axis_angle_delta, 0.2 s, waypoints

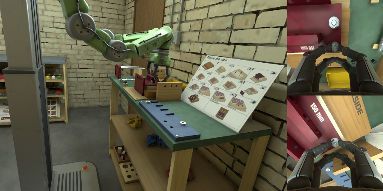R 551 -98 948, 0 0 -100, 86 -50 0, 12, tips 18 -14 147, 18 14 146, -18 6 143, -18 -5 144. L 578 76 948, 1 0 -100, 6 100 0, 12, tips 18 13 146, 18 -14 146, -18 -6 144, -18 5 144. Base. Camera 92 -975 1153, 37 88 -29, 93 -36 8

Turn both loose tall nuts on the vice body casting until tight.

right position: 0.1 0.0 0.1; rotation: 0.00 0.02 1.00 3.0; gripper: 0.0; thumb: 0.0 -0.1 0.0; index: 0.0 0.1 0.0; middle: 0.0 0.1 0.0; ring: 0.0 -0.1 0.0
left position: 0.0 0.1 0.2; rotation: 0.00 0.02 1.00 3.0; gripper: 0.0; thumb: 0.0 0.1 0.0; index: 0.0 -0.1 0.0; middle: 0.0 -0.1 0.0; ring: 0.0 0.1 0.0
base: 0.0 0.0 0.0
